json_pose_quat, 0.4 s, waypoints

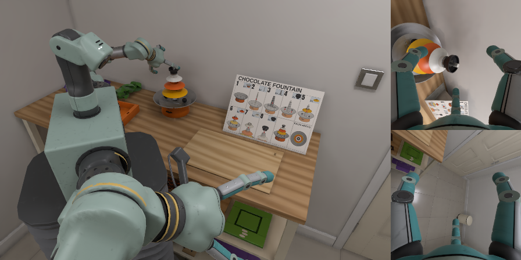R 258 -404 447, 80 19 -57, 46 -81 36, 142, tips 0 -82 147, 71 41 147, -71 41 147. L 368 623 309, 55 61 -57, 8 64 77, 128, tips 0 71 146, 58 -33 148, -68 -39 147. Camera 103 -636 820, 26 76 -59, 95 -32 0
{"right": {"position": [0.258, -0.404, 0.447], "rotation": [0.051, 0.833, 0.303, 0.460], "gripper": 0.142, "thumb": [0.000, -0.082, 0.147], "index": [0.071, 0.041, 0.147], "middle": [-0.071, 0.041, 0.147]}, "left": {"position": [0.368, 0.623, 0.309], "rotation": [0.246, 0.158, 0.871, 0.396], "gripper": 0.128, "thumb": [0.000, 0.071, 0.146], "index": [0.058, -0.033, 0.148], "middle": [-0.068, -0.039, 0.147]}}

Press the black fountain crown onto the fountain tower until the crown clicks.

{"right": {"position": [0.258, -0.404, 0.446], "rotation": [0.049, 0.833, 0.303, 0.460]}, "left": {"position": [0.339, 0.592, 0.367], "rotation": [0.246, 0.158, 0.869, 0.399], "gripper": 0.130, "index": [0.061, -0.035, 0.147], "middle": [-0.067, -0.039, 0.147]}}
